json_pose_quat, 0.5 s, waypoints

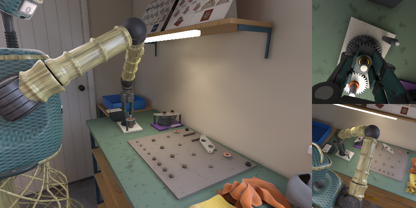R 601 230 94, -1 1 -100, 100 4 -1, 31. Base. Camera 236 -998 499, 42 87 -26, 90 -43 0
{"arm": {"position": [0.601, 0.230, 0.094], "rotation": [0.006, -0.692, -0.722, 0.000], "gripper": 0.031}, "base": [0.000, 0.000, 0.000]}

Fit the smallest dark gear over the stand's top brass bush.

{"arm": {"position": [0.601, 0.230, 0.093], "rotation": [0.005, -0.692, -0.722, 0.001], "gripper": 0.046}}
